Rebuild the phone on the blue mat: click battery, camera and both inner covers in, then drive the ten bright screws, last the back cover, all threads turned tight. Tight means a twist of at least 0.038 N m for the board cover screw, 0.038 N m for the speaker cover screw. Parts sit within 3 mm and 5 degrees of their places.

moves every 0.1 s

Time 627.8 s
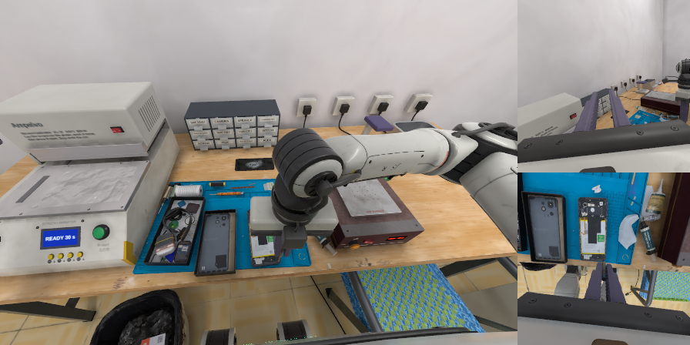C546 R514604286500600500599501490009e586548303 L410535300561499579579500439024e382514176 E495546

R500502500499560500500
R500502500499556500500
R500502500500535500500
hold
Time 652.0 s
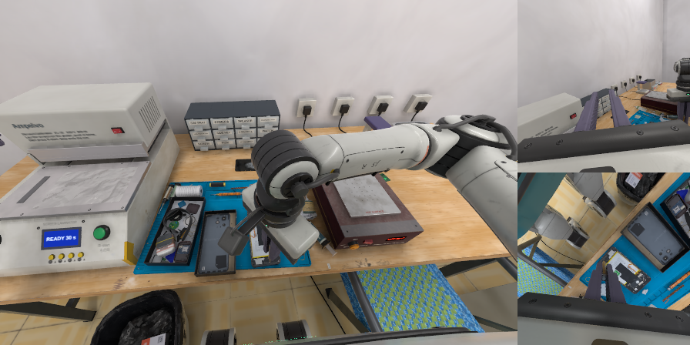C546 R508605285500600500447500585009e580546305 L410536300561499579579500439024e382514176 E495546

R501501500500559500500
R500501500500559500500
R500502499500559500500
R500501499500559500500
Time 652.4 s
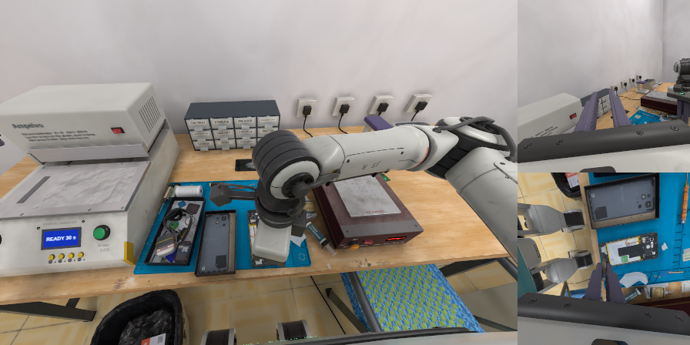C546 R508605285500600500533500594009e580547305 L410536300561499579579500439024e382514176 E495546

R500501499500558500500
R500501500500558500500
R500501500500559500500
R500501500500559500500
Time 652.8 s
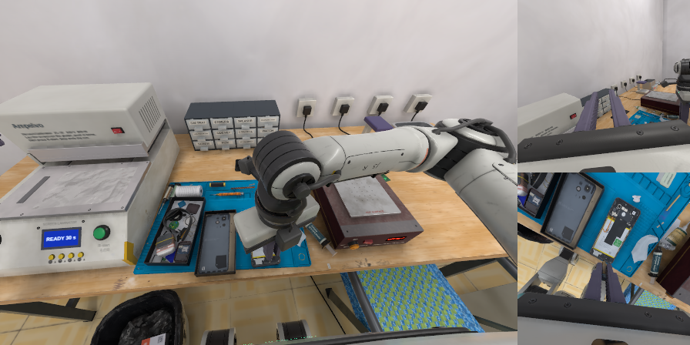C546 R508605285500600500594500534009e580547305 L410536300561499579579500439024e382514176 E495546

R499501500500559500500
R499501500500559500500
R499501500500559500500
R500501500500554500500
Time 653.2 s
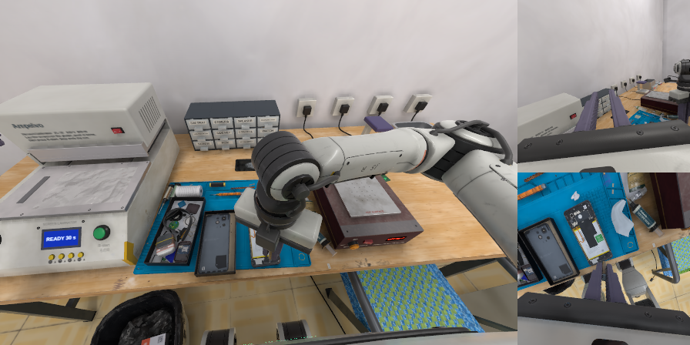C546 R508605285500600500591500458009e579548305 L410536300561499579579500439024e382514176 E495546

R500501500500534500500
hold
hold
hold
R500500500
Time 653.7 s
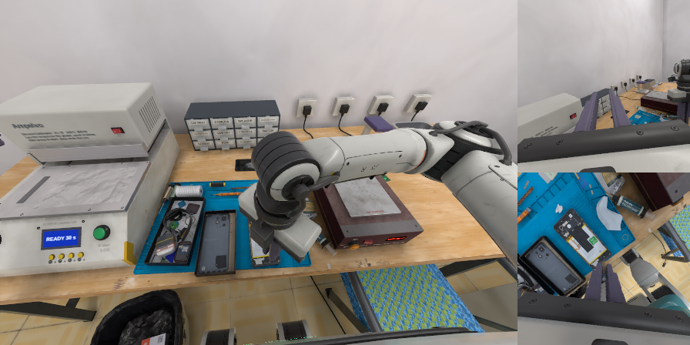C546 R508605285500600501574501433009e579548305 L410536300561499579579500439024e382514176 E495546

R499498500499496500500
R499498500499475500500
R500499500500453500500
R501500500501444500500e500496500
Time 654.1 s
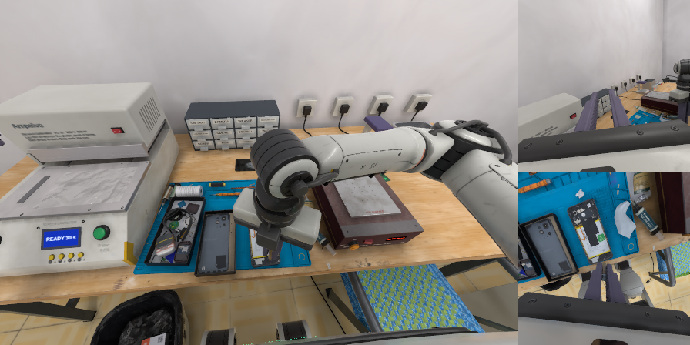C546 R508604285500600500597500474009e579548305 L410536300561499579579500439024e382514176 E495546

R501500500500442500500
R501500501500442500500
R500500501500442501500
R500500500500441500500
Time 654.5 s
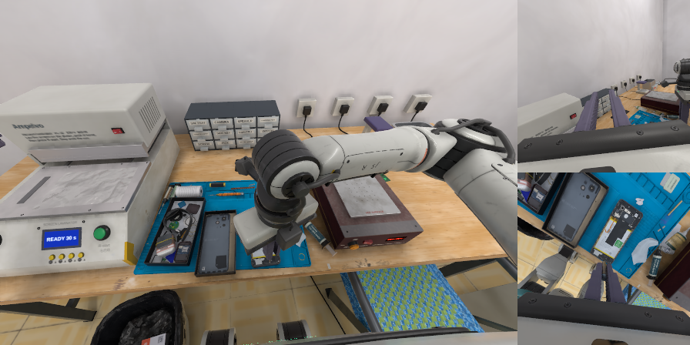C546 R508604285500600500587500549009e580548305 L410536300561499579579500439024e382515176 E495546

R501500500500441500500
R500500501500442500500
R500500501500442500500
R500500501500441500500
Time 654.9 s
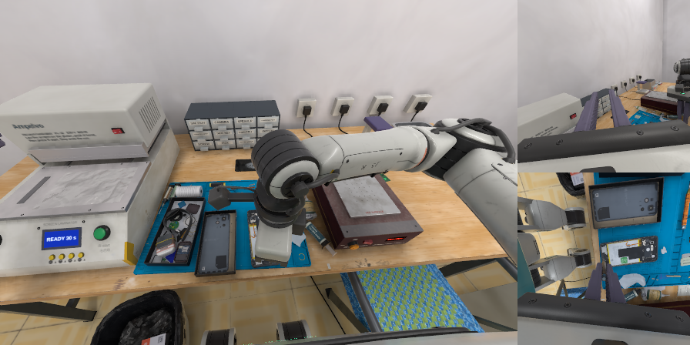C546 R508604285500600500505500600009e580547305 L410536300561499579579500439024e382515176 E495546

R500500501500441500500
R500500500500442500500
R500500500500442500500
R499500500500442500500
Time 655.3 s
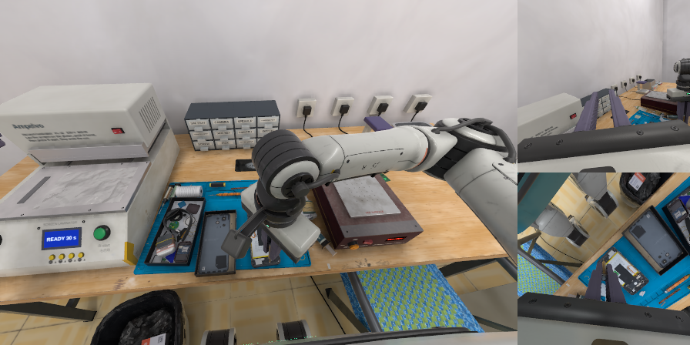C546 R508604285500600500425500567009e580547305 L410536300561499579579500439024e382515176 E495546

R499500501500442500500
R499500500500441500500
R500500500500441500500
R500500500500442500500
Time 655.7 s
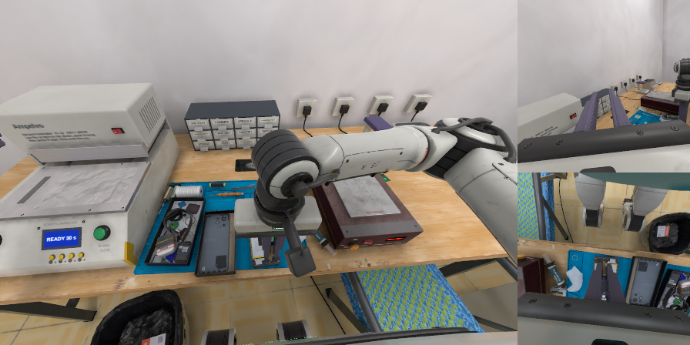C546 R508604286500600500401500484009e580547305 L410536300561499579579500439024e382515176 E495546

R500499500500442500500
R499499499500441500500
R499500499500446500500
R500502500501467500500
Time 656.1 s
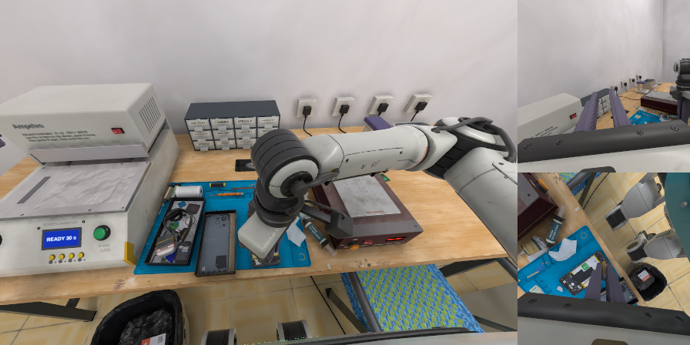C546 R507604285500600500444500417009e579547305 L410536300561499579579500439024e382515176 E495546

R501503500501492500500
R501502500500522500500
R501501500499547500500
R501501500499557500500
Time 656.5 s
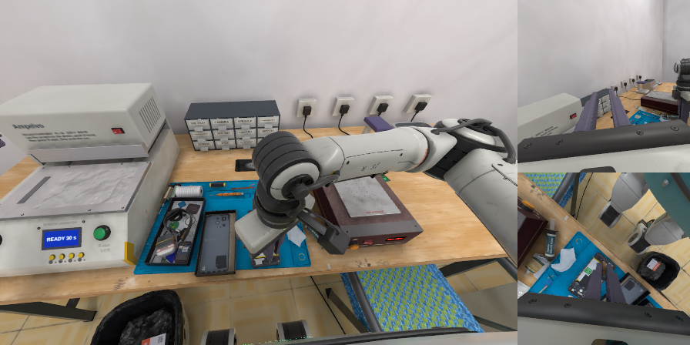C546 R508605285500600500421500439009e580547305 L410536300561499579579500439024e382515176 E495546

R501501500500559500500
R500501500500560500500e499499500
R500501500499559500500
R501501500499559500500
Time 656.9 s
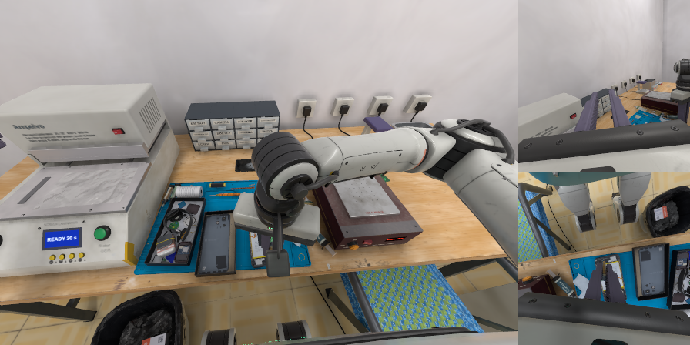C546 R508605285500600500406500534009e580548305 L410537300561499579579500439024e382515176 E495546

R501501500500559500500
R501501500500558500500
R500501499500558500500
R500501499500559500500
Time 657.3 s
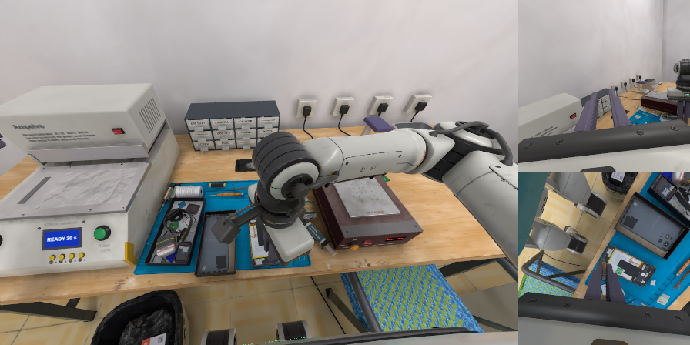C546 R508605285500600500467500595009e580549305 L410537300561499579579500439024e382515176 E495546

R500501499500559500500
R500501499500558500500e500500500
R500501499500558500500
R500501499500559500500
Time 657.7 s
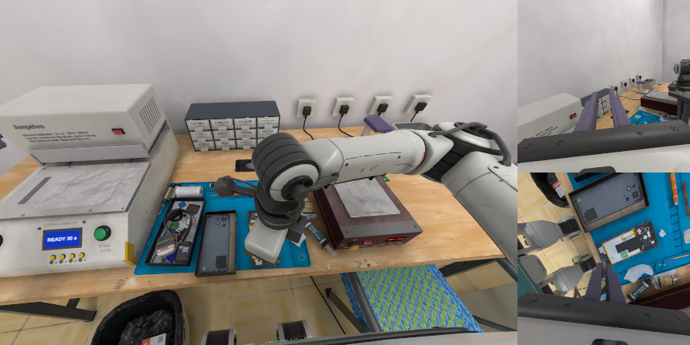C546 R508605285500600500553500585009e579549305 L410537300561499579579500439024e382515176 E495546

R500501499500559500500
R500501499500558500500
R500501499500558500500
R500501500499558500500e500500500
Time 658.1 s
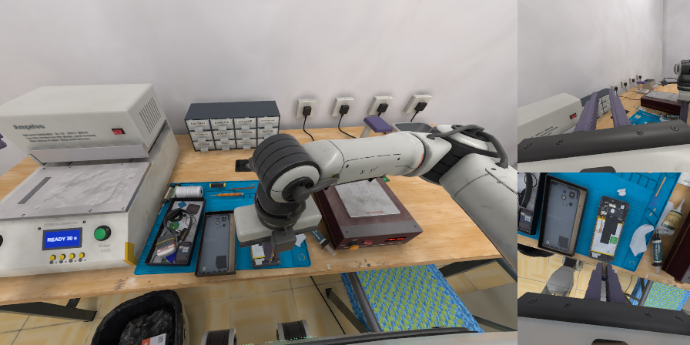C546 R508605285500600500599500512009e579550305 L410537300561499579579500439024e382515176 E495546

R499501500499559500500
R499501500500559500500
R500501500500554500500
R500501500500534500500
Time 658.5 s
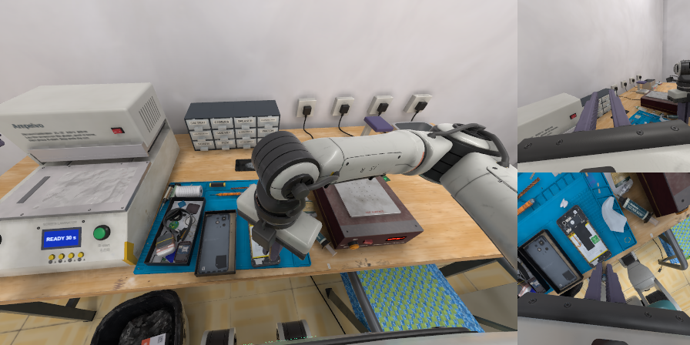C546 R508605285500600500581500441009e579549305 L410536300561499579579500439024e382514176 E495546

R500501500500512500500
hold
hold
R500500500
R499498500500496500500
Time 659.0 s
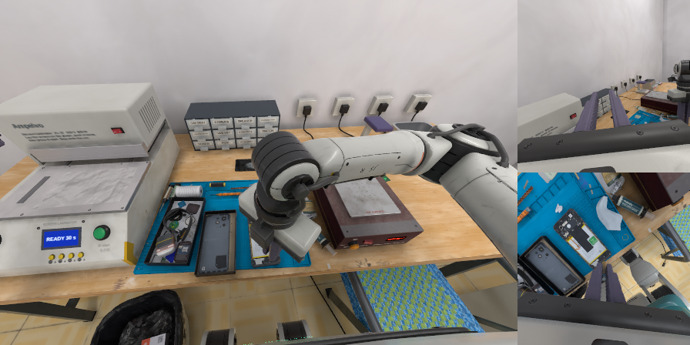C546 R508605285500600500574500433009e579550305 L410536300561499579579500439024e382514176 E495546

R499498500500475500500
R500499500500453500500
R501500500500444500500
R501500500500442500500
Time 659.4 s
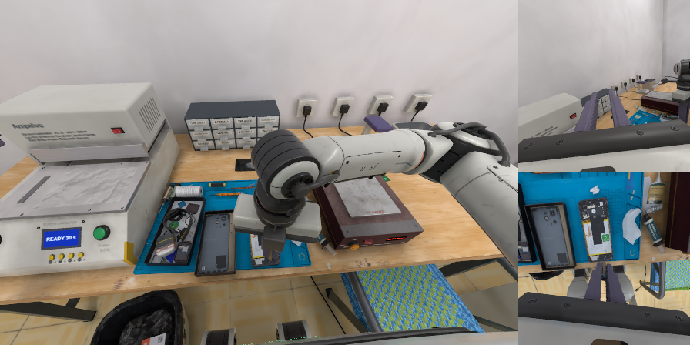C546 R508604285500600500600500496009e579549305 L410536300561499579579500439024e382514176 E495546

R500500500500442500500
R500500500500442500500
R500500501500441500500
R501500501500441500500
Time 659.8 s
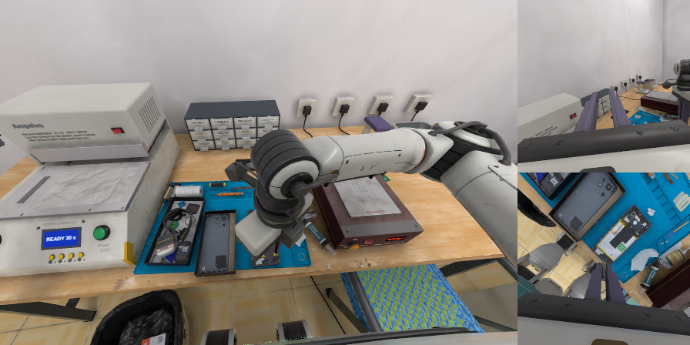C546 R508604285500600500566500575009e579549305 L410536300561499579579500439024e382514176 E495546

R501500501500442500500
R500500500500442500500
R500500500500442500500
R500500501500441500500
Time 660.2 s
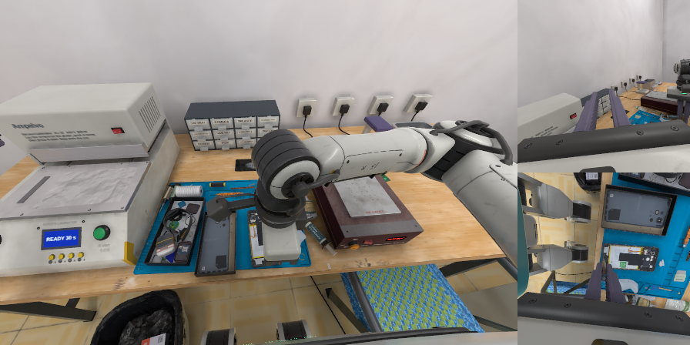C546 R508604285500600500483500599009e579548305 L410536300561499579579500439024e382514176 E495546

R500500501500441500500
R500500501500442500500
R500500500500442500500
R500500500500442499500
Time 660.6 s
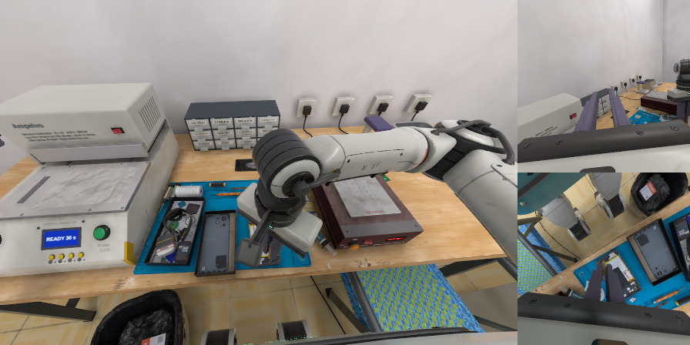C546 R508604285500600500413500549009e580548305 L410536300561499579579500439024e382514176 E495546

R499500500500441499500
R499500500500441500500
R500500500500442500500
R500500500500442500500
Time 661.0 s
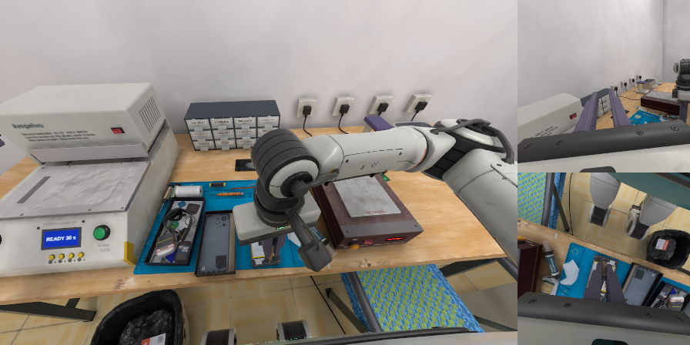C546 R508604286500600500407500463009e579548305 L410536300561499579579500439024e382514176 E495546

R499500499500441500500
R499500499500446500500
R500501500500466500500
R501503500500492500500
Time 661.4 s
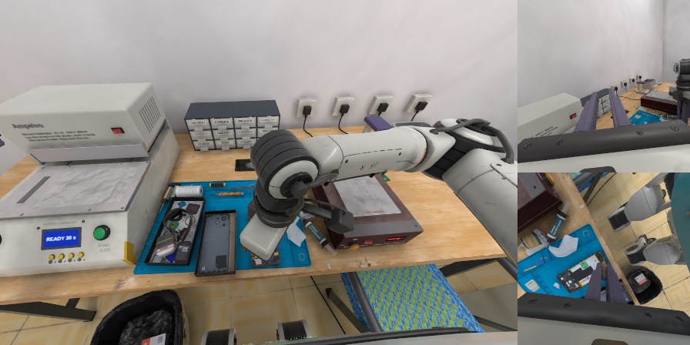C546 R508605285500600500447500415009e579548305 L410536300561499579579500439024e382514176 E495546

R501503500500523500500
R501502500500547500500
R501502500500557500500
R501502500500560500500
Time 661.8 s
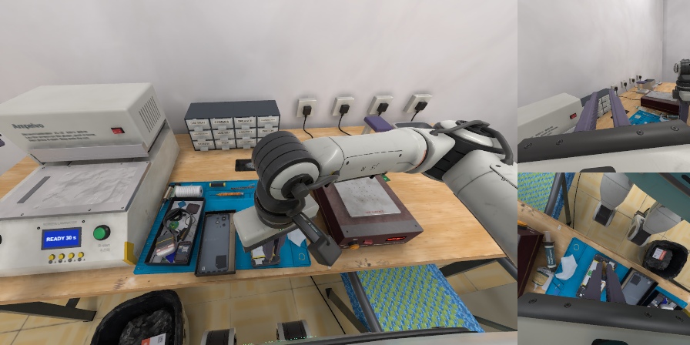C546 R508605285500600501405500467009e580548305 L410536300561499579579500439024e382514176 E495546

R501502500499560500500e499499499
R501502500499559500500
R501502500500560500500
R501502500500560500500
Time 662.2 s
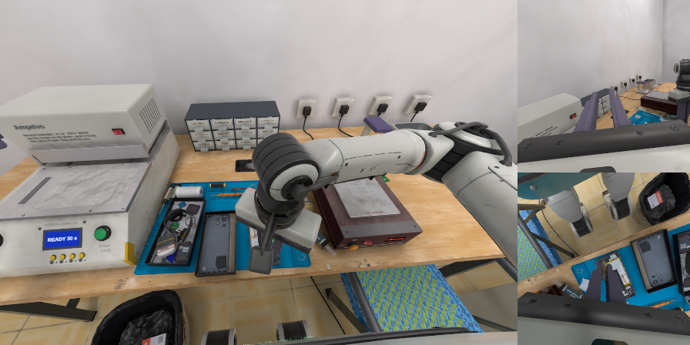C546 R508605286500600500410500544009e580549305 L410537300561499579579500439024e382515176 E495546

R500502500500559500500
R500502500500559500500
R500502499500560500500
R500502499500560500500
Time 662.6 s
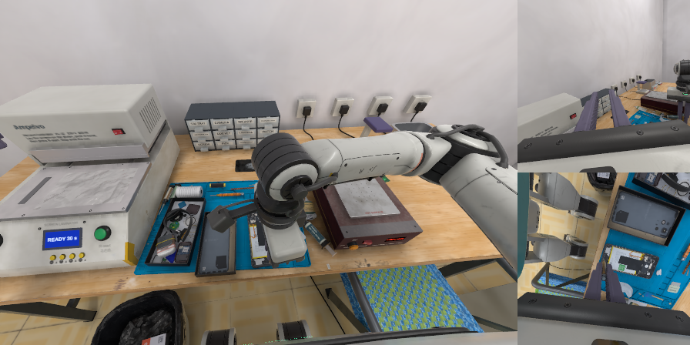C546 R508605285500600500477500597009e579550305 L410537300561499579579500439024e382515176 E495546

R500502499500559500500
R500502499500559500500e503500501
R500502499500560500500
R500501499500560500500
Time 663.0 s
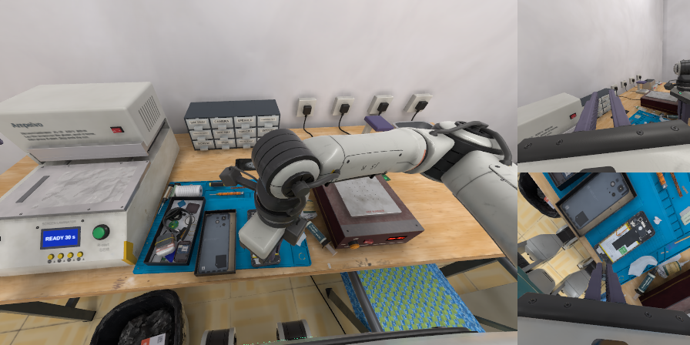C546 R508604285500600500570500571009e579549305 L410535300561499579579500439024e382514176 E495546

R500502499500559500500
R500502500500559500500e501491500
R499501500500560500500e501487501
R499502500500560500500
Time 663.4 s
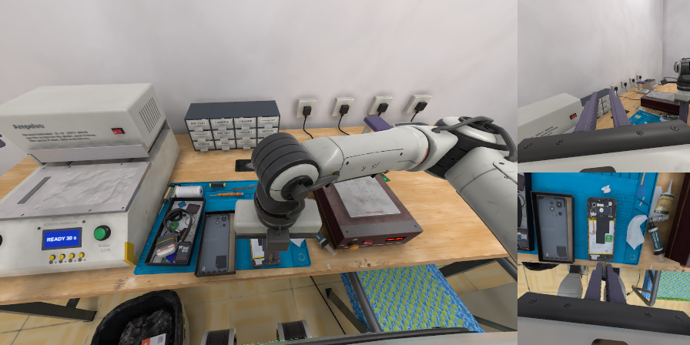C546 R508605285500600500599500490009e580546306 L410536300561499579579500439024e382514176 E495546

R499501500500559500500
R500501500500555501500
R500502500500534501500
R500501500500512500500
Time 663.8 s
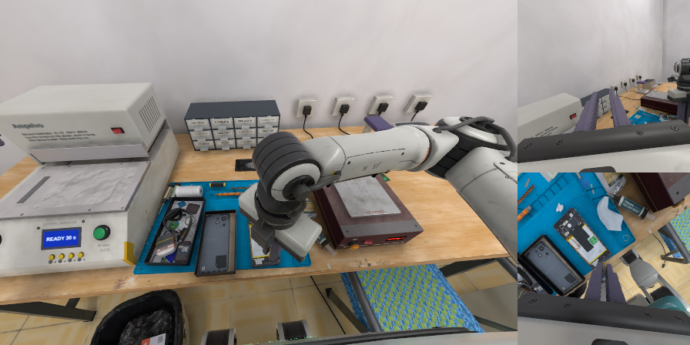C546 R508605285500600500574501433009e580547305 L410536300561499579579500439024e382514176 E495546

hold
hold
R499500500
R499498500500496500500
R499498500500475500500
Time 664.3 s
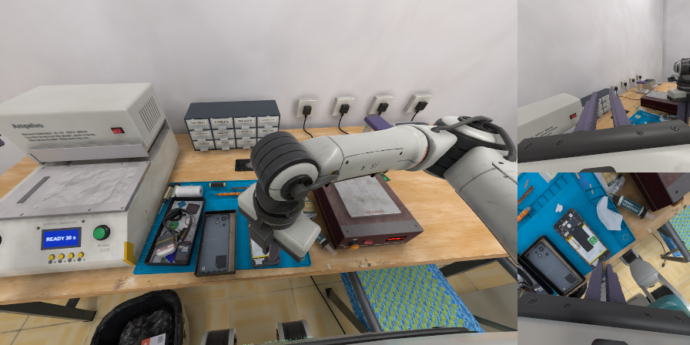C546 R508604285500600500575500434009e579546305 L410536300561499579579500439024e382514176 E495546

R500499500500453500500
R501500500500444500500
R501500500500442500500
R500500500500441500500
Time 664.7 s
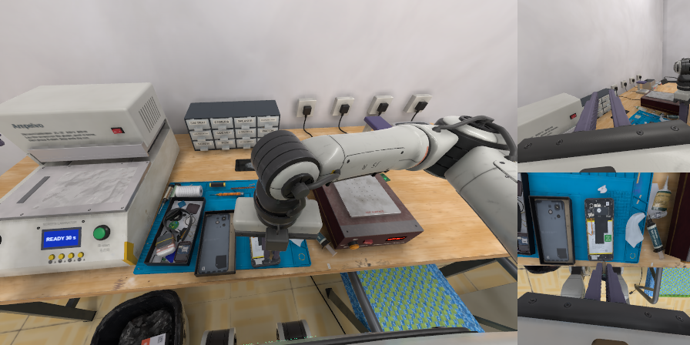C546 R508604285500600500600500507009e579546305 L410536300561499579579500439024e382514176 E495546

R500500500500441500500
R501500501500442500500
R501500501500442500500
R500500501500442500500
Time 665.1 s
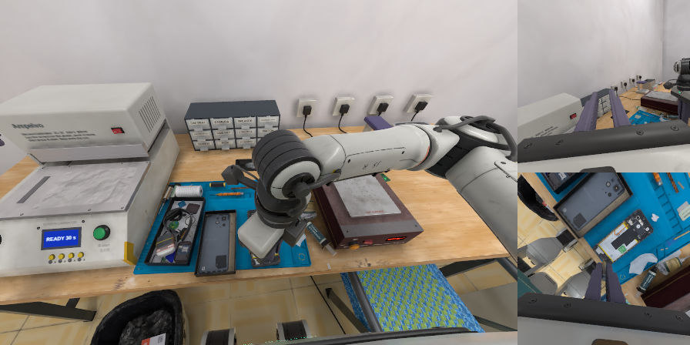C546 R508604285500600500557500582009e580546305 L410536300561499579579500439024e382514176 E495546

R500500501500442500500
R500500500500441500500
R500500500500441500500
R500500501500442500500
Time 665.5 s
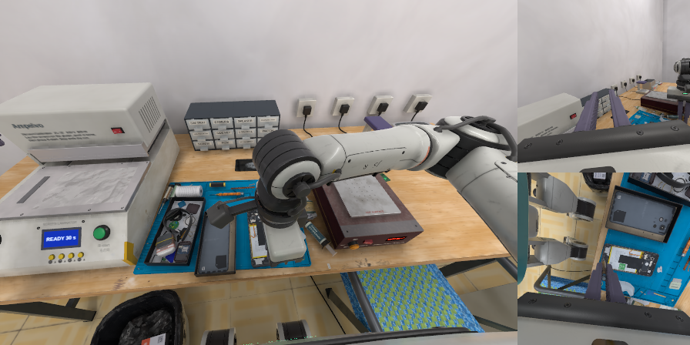C546 R508604285500600500472500596009e580546305 L410536300561499579579500439024e382514176 E495546

R500500501500442499500
R499500500500442499500
R499500500500441500500e498497500
R500500500500441500500
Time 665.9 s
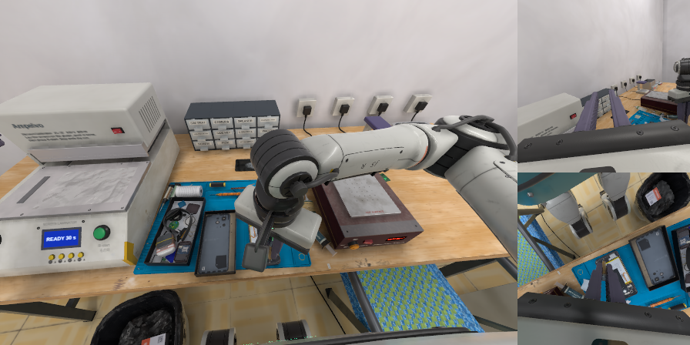C546 R508604285500600500413500549009e579546305 L410536300561499579579500439024e382514176 E495546

R500500500500442500500
R500500500500442500500
R499500500500442500500
R499500499500441500500
